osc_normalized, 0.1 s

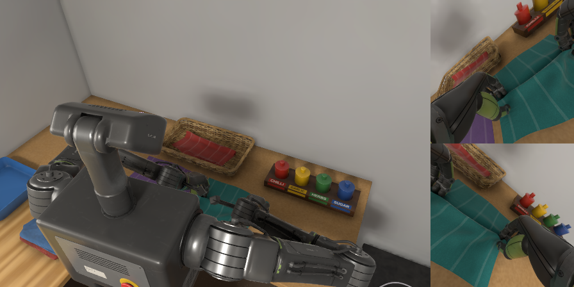R 377 -173 14, 7 5 -100, 100 -7 6, 0, tips 16 43 122, 21 57 125, 5 59 124, -13 54 121, -28 56 110. L 404 18 15, 1 -5 -100, -98 20 -2, 24, tips 15 -27 124, 21 -66 125, 4 -66 125, -13 -64 122, -28 -66 109. Base. Camera -302 -354 971, 69 29 -66, 35 -93 -5

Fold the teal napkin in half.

[0.000, 0.000, 0.000, 0.000, 0.000, 0.000, 1.00, 0.000, 0.000, 0.000, 0.000, 0.000, 0.000, 0.000, 0.000, 0.000, 0.000, 0.000, 0.000, 0.000, 0.000, 0.000, 0.005, 0.001, -0.001, 0.000, 0.000, 0.000, 1.00, 0.004, -0.038, -0.016, -0.003, 0.023, -0.007, -0.001, 0.011, -0.003, 0.000, 0.000, 0.000, 0.000, 0.000, 0.000, 0.000, 0.000, 0.000]
